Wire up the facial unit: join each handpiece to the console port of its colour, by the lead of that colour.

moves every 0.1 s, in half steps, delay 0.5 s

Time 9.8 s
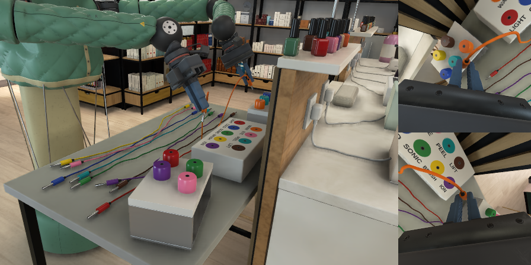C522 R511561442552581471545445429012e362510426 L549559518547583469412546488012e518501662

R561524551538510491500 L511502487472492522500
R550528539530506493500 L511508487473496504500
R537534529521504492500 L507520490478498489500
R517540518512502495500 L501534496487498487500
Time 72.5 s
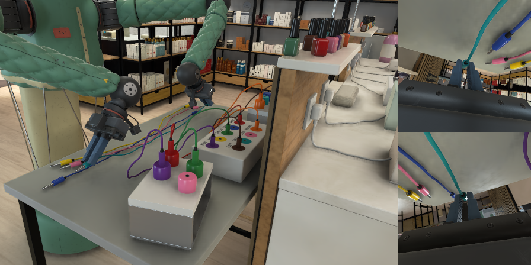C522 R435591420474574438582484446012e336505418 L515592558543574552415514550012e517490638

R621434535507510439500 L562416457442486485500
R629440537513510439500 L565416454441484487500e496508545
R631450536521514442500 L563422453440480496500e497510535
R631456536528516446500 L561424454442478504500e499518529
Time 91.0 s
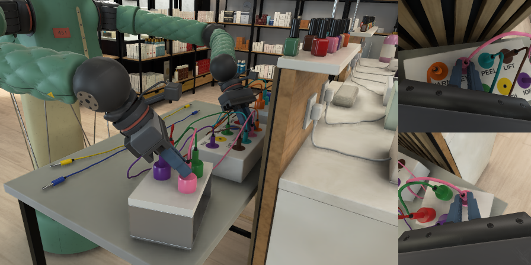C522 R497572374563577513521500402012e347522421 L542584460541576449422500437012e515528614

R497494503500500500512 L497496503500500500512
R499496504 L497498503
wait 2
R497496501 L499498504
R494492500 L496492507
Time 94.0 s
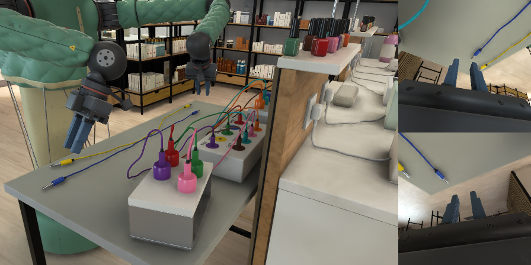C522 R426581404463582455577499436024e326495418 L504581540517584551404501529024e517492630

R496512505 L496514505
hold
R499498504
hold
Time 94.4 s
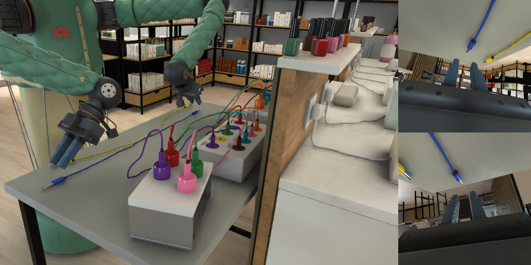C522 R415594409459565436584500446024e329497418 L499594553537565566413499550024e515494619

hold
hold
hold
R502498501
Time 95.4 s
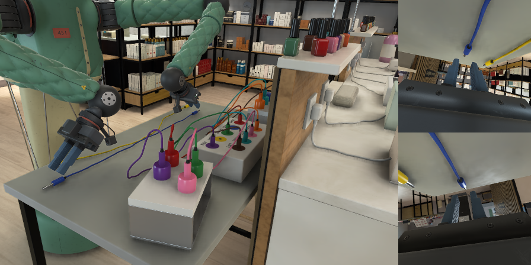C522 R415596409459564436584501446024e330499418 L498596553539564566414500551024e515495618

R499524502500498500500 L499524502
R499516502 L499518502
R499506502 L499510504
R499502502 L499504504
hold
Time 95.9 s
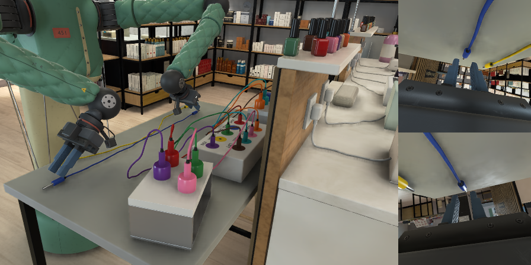C522 R415600410459564435584500446024e331501418 L498600553538564567414499550024e515498617

hold
R499498502500500500476 L499500502500500500476
R499496502
L499498502
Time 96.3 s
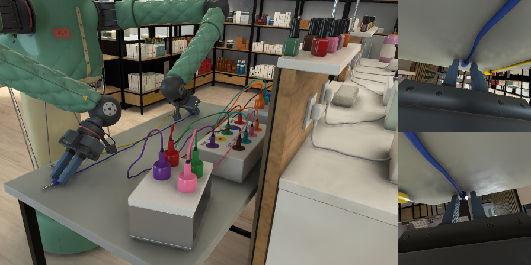C522 R415603409459564435585500447024e332502418 L498603553538564567414499551024e515500616

hold
hold
hold
hold
hold
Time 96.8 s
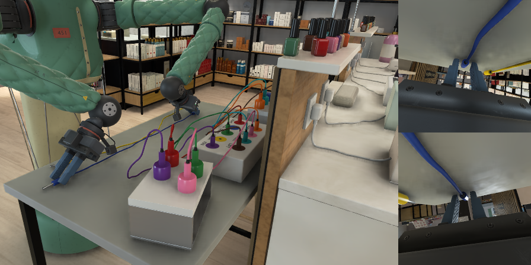C522 R415604409459564435585500447013e332502418 L498604553539564567414500551013e515500616

R499490504 L499492504
R499478504 L499482504
R508462509502500492500e502486501 L506466500492500498500e499482508
R526444519505500478500 L518454497482500498500e502470528
R547430532510502463500 L531442495470498497500
R562424541511504453500 L542436494459498491500
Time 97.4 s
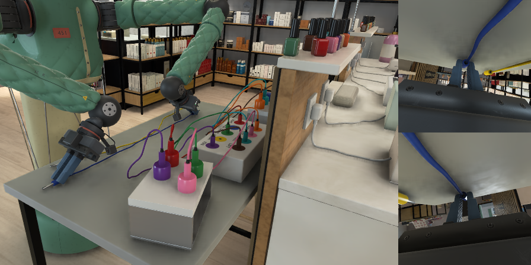C522 R415603409460564435585500447012e332502418 L498603553539564567414499551012e515499616

R579418548509504444500 L553426492449496488500
R590424554508504442500e496492501 L558426489446494485500
R597432558507506439500e512498502 L565426487443492482500e498484598
R606438563507508439500e528508503 L568424486443488482500e497490596
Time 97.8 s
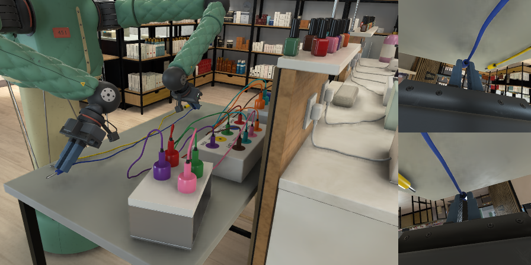C522 R420593413470572438584489447012e327498417 L502594552539571558414507550012e516493625

R613442566508510437500e545514504 L573420483440484483500e493498592
R617450567509514440500e557522506 L572428485442482484500
R618454569513516441500e570526510 L573428483443480488500
R621460568518520443500e578532512 L573430483444476492500
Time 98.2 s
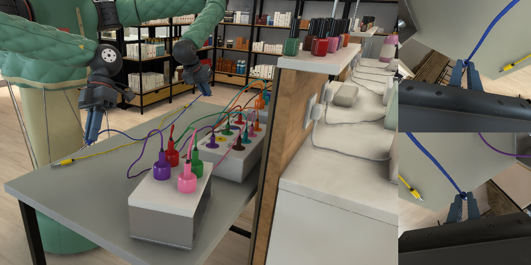C522 R439577424502582443570459442012e323495417 L515579549546584529414535537012e516486649

R621464568523522447500e582542514 L573436483446474499500
R620468566530524453500e590540520 L571442483448476506500
R622472566536522459500e595540526 L571444481450478511500
R622474566542520467500e594546528 L571450483455482517500
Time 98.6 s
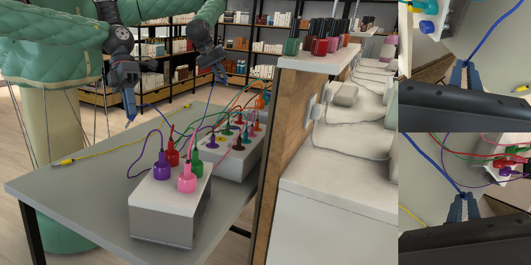C522 R465565439532579447539438432012e333498418 L531563545554584498416554505012e514486669

R615476562544514474500e589544531 L564456483460488521500e500518515
R606486557544508481500e580544532 L558468483463494524500
R602494554545502485500e578550533 L555478484467498525500
R592496548540498488500e573546536 L549482484471502524500
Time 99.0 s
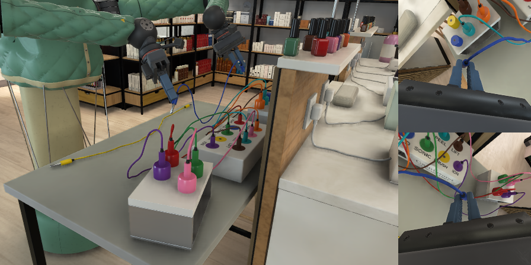C522 R492558453551574457505447415012e350505422 L547550542553581476417545469012e512491681

R577512541535496490500e561552532 L542504488474502521500e506536494
R561522532526496491500e550548529 L533512490478502516500e507538492
R536544520516496495500e537554522 L518538495486504510500e507540490
R516554509508498496500e519544514 L507550498e507524485
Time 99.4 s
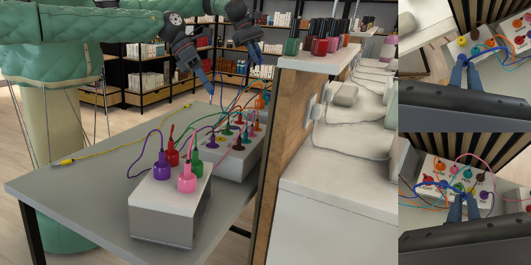C522 R516555466560577478492478403012e367512428 L562543538541580456413519454012e512494686

R499564502 L496562499
R494558498 L494558500
R496544499 L496542501
R497528501 L497526501
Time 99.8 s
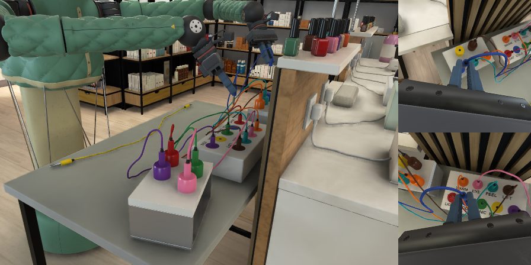C522 R531560473564577495494498400012e375521433 L570547536529577443411500455012e512500688

R497512501 L497510501
hold
hold
L496496499
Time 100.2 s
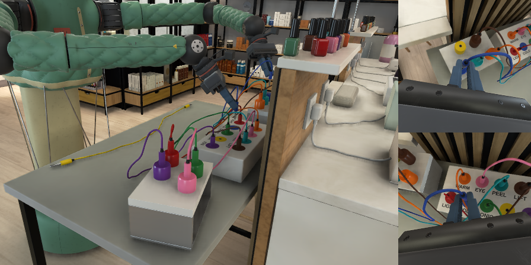C522 R531573473565576496494500400012e375528434 L570560536529577443411500455012e512505688

hold
R497498501
hold
R494498500 L496496499
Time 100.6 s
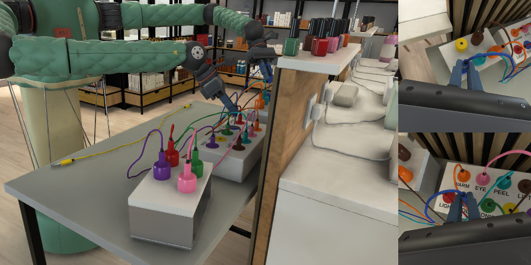C522 R531575473565576496494499400012e375529434 L570561536529577443411500455012e512505688

hold
hold
hold
R498502499 L494502500
R497508501503500499500 L492508499
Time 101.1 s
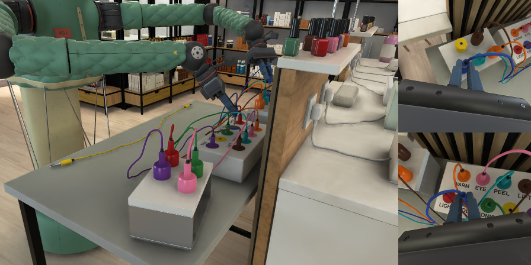C522 R531575473565576496494499400012e375529434 L570562536529577443411500455012e512505687

R496516501 L494514498
R496518499 L496516499
R498510499 L498510499
hold
L496496501
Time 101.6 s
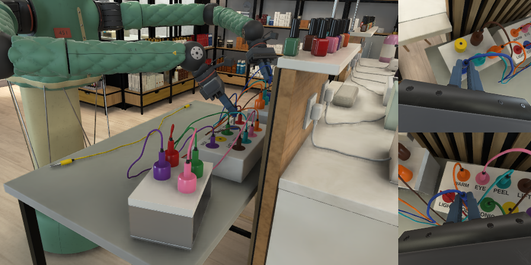C522 R531576473565576496494500400012e375530434 L569562536529577443411500455012e512506687

hold
hold
hold
hold
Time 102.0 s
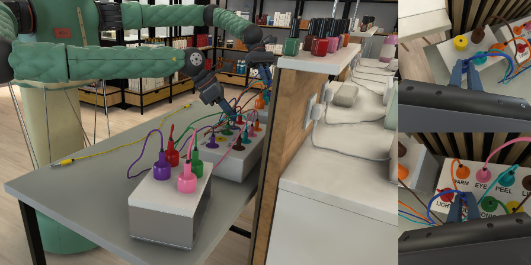C522 R531579473565576497494501400012e374532434 L569566536529577443411500455012e513507687

R496496499
hold
hold
R496508499e514504509 L496508499
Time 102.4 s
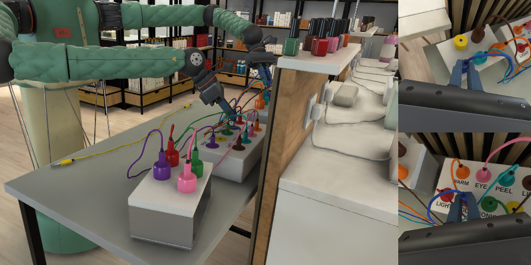C522 R531579473565576497494501400012e374532434 L569566536529577443411500455012e512507687

R496520499 L496520499
R498526499 L497526501
R498530499 L496530501
R498528499499500502500 L496528501e507508479
R496532499 L496528499
L496518499
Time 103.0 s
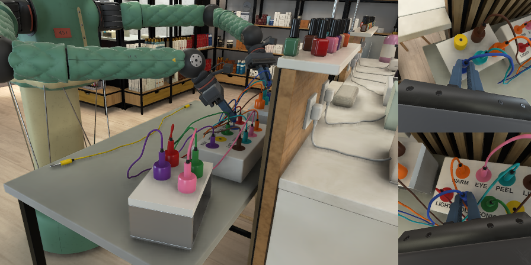C522 R530581473565576497494501400012e374532434 L569568536529576443411500455012e513508687

R496520499
hold
hold
R496510499 L496510499
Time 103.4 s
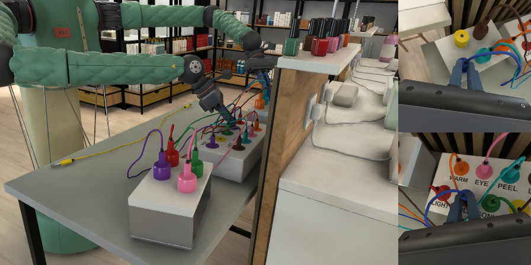C522 R531585473566575497494500400012e374535434 L569572536530576442411500455012e513509686

R496502499 L496502499
R496498499 L496498501
R496494499 L496494501
hold
R496492499
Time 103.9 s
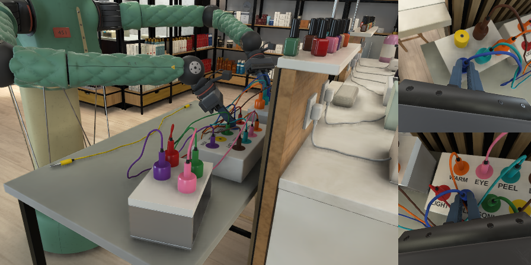C522 R531585473566575497494500400012e375535434 L569572536530576442411500455012e513509686

hold
hold
hold
R496496499498500499512 L496496501500500500512
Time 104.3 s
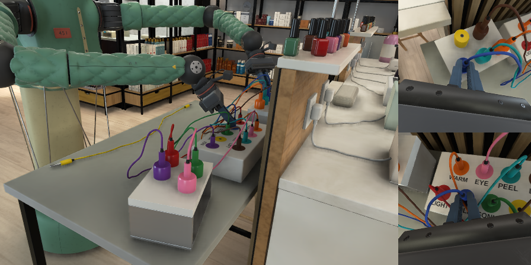C522 R531585473565576497495501400012e374535434 L569572536529577443411500455012e513509686

L496498501
hold
hold
R493494502 L495492503
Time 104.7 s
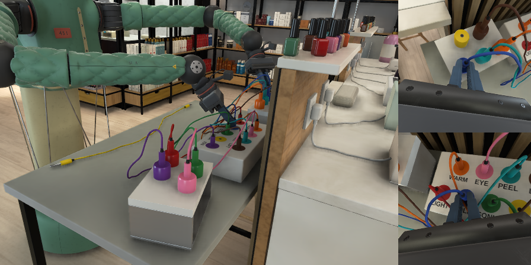C522 R531585473564576497495501400012e374534434 L569571536529577443411500455012e513508686

R487486502 L493484508
R477466501e497488497 L488466519
R468444502e487474489 L483446526
R464430501e488472490 L481428527
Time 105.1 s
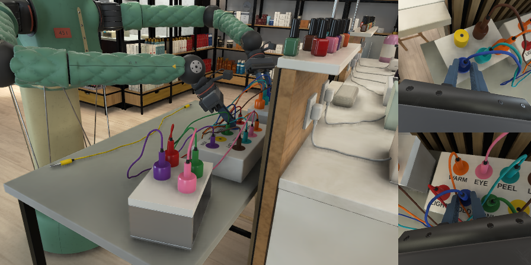C522 R530584473565576496495500400024e374534434 L569571536529577443411500455024e513508686

R464428501e488472490 L481426527502500501500
R454434494501496509500 L471436524507506504500
R438450484502490520500 L460456525517512507500
R423464477502486528500 L448472525526518510500
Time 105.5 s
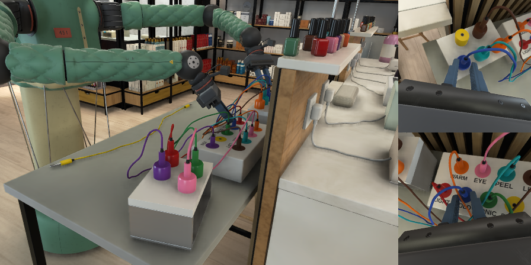C522 R526578473565576496494500400024e371530432 L567565539529577443411500455024e511506691

R409476471500484534500 L436488528532522512500
R395486466497480541500e471466486 L430500530538526512500e510478470
R388492464496478545500e474464490 L423510532544528514500e513476458
R381502460495476549500e476470490 L416522532549530511500e516480449
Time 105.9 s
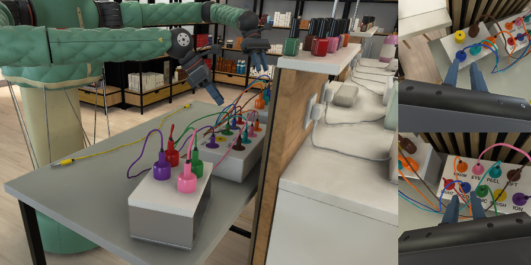C522 R516565472559580499498500400024e364522428 L561552545525581446409500459024e509502696

R376512456492476552500e479478493 L412532531550532508500e518478437
R367518451489474553500e479482493 L408542531553534506500
R367524451487474553500e481484494 L408546531554534503500
R363530450483474553500e479484493 L407554533555534499500e521490416
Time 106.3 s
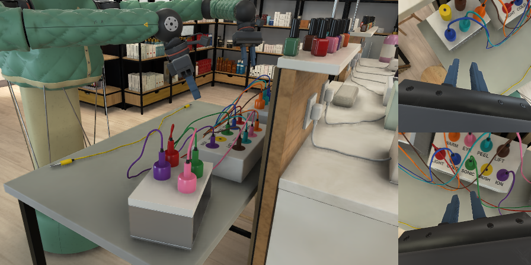C522 R495561465534594504512499401024e355513423 L547552552508594468403500477024e510497693

R365536450480474550500e478488495 L407556533554534496500e520498412
R364544452477474551500e480484496 L407564535553534492500e519504407
R372542455477476547500e491442503 L414560531550532489500e518498399
R377550457475478545500e505410512 L417564530548530488500
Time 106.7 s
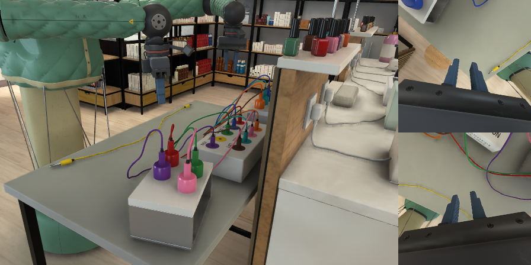C522 R467565455496600499531500405024e347508421 L528561559501600504400500502024e512492682

R384552456476478541500e511436512 L422562527545530485500
R398556463478480537500e513484506 L431560526538526485500
R410560467477482533500 L438558522534524486500
R428558475479484525500 L450552518528520486500e497498390
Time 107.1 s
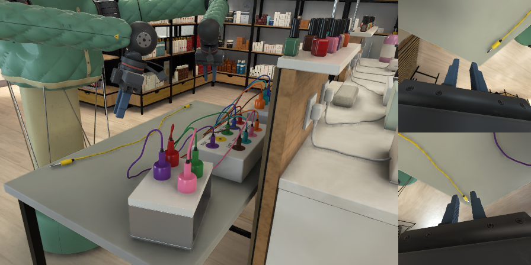C522 R439575445463591479548500413024e339500419 L509575566512590541404501527024e516491666

R449548484486490519500 L463540511518514489500e492486401
R471534493493494510500 L477528507511508493500e495500436
R492520499497498503500 L492520506
R501506504 L501508504
